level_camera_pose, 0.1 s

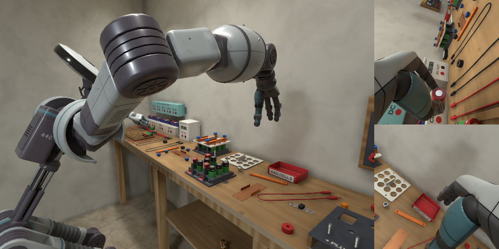R 304 152 787, 0 100 0, 70 0 72, 119, tips 21 -14 152, 30 130 154, 6 130 155. L -342 353 1647, 59 72 37, -74 30 60, 10, tips 22 -39 153, 23 -84 155, 9 -55 79. Base. Camera 464, -1 20 98, 100 3 0
R576538447500600500570500572119t500500500i500500500m500500500 L415588662559572537426530560010t500500500i500500500m500500500 B500500500

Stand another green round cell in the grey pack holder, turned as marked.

L424585649555577533421535550000t502478493i503523493m500499500
